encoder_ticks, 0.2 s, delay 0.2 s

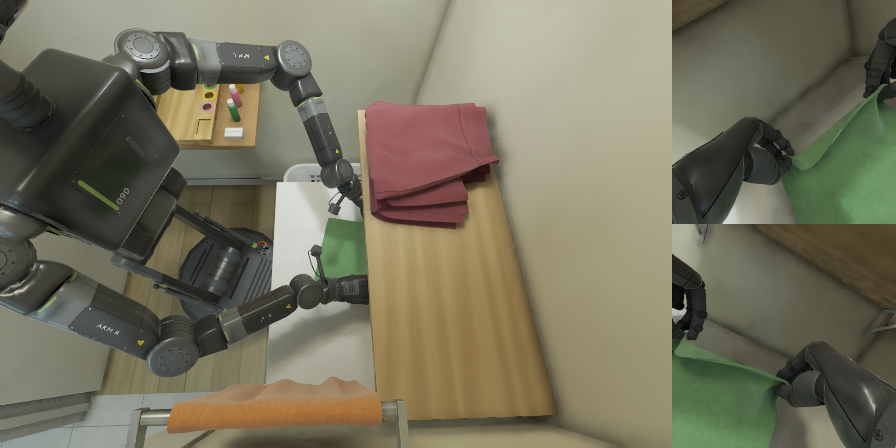R joints 42 12 -63 65 -4 -25 65, 611 31 92, 37 33 -87, 86 23 45, 0, tips 16 39 126, 23 51 126, 4 49 126, -13 47 122, -28 49 109. L joints 64 44 -98 85 14 -36 93, 574 211 84, 21 -16 -96, -98 -5 -20, 0, tips 15 -45 122, 25 -58 126, 5 -46 121, -10 -43 56, -22 -42 51. Torso joints 384. Base. Camera 551 -192 987, -10 38 -92, 95 31 3
2529,2183,1331,2790,1999,1768,2789,0,16,39,126,23,51,126,4,49,126,-13,47,122,-28,49,109,2774,2544,934,3016,2210,1644,3108,0,15,-45,122,25,-58,126,5,-46,121,-10,-43,56,-22,-42,51,384,0,0,2048

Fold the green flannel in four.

2592,2106,1281,2579,2088,1859,2760,0,19,72,110,19,32,118,5,40,121,-13,47,122,-28,49,109,2719,2487,971,2892,2131,1701,3138,0,18,-63,113,21,-43,120,5,-44,120,-10,-44,56,-21,-42,51,384,0,0,2048
